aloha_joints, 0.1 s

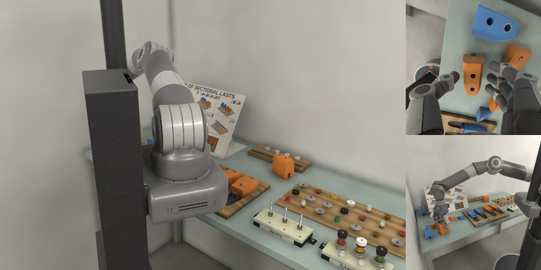R joints -84 70 27 50 -49 76 40, -4 735 78, 0 -1 -100, 71 70 0, 61, tips 0 -43 175, 30 42 178, 0 41 178, -30 41 178. Torso joints 862. Base. Camera -142 -762 709, 30 87 -38, 95 -32 1
[-1.463, 1.228, 0.465, 0.880, -0.860, 1.329, 0.700, 0.40, 0.000, -0.043, 0.175, 0.030, 0.042, 0.178, 0.000, 0.041, 0.178, -0.030, 0.041, 0.178, 0.862, 0.000, 0.000, 0.000]

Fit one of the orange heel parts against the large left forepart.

[-1.464, 1.248, 0.462, 0.881, -0.856, 1.299, 0.714, 0.34, 0.000, -0.039, 0.175, 0.030, 0.037, 0.178, 0.000, 0.037, 0.178, -0.030, 0.036, 0.178, 0.862, 0.000, 0.000, 0.000]
